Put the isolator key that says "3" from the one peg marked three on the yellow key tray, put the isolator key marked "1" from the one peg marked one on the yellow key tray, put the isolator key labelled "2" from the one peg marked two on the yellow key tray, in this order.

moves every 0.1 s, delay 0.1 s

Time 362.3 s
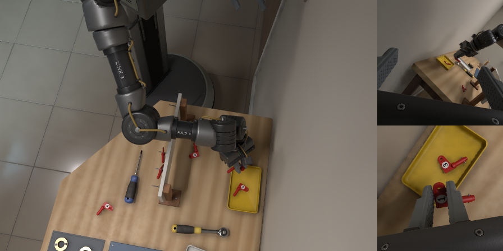C570 R553809320521590462420493441018e475741341 L561773463531499405413460473110e498757574

R522526498501504505500
R515518499501503503500
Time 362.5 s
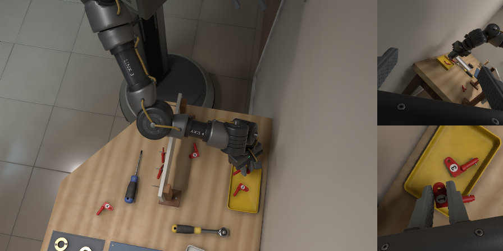C570 R557814320515591462418490443018e483741344 L561773463531499405413460473110e498757574

R508510500
hold
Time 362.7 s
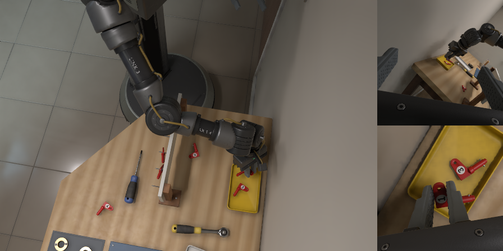C570 R560816319514592462418489444018e486741346 L561773463530498405413460473110e498757574

hold
hold
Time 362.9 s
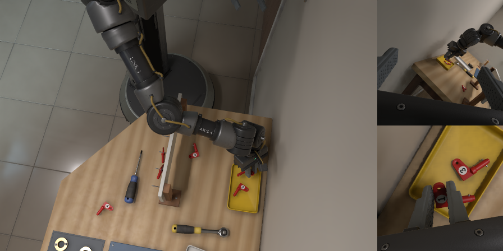C570 R560817319514592462418490444018e486741346 L561773463530498405413460473110e498757574

hold
R501506500
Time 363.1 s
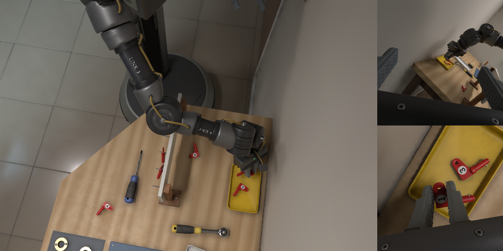C570 R559817319514592462418490444018e486741346 L561773463530498405413460473110e498757574

R501512500
R500517501
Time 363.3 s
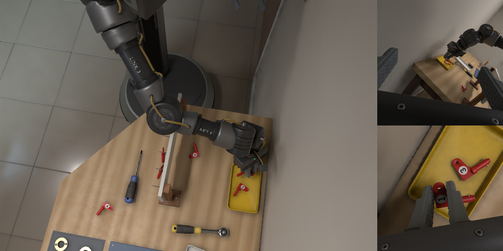C570 R560819319514592463418490444018e486741347 L561773463530498405413460473110e498757574

R500519500
R500517500
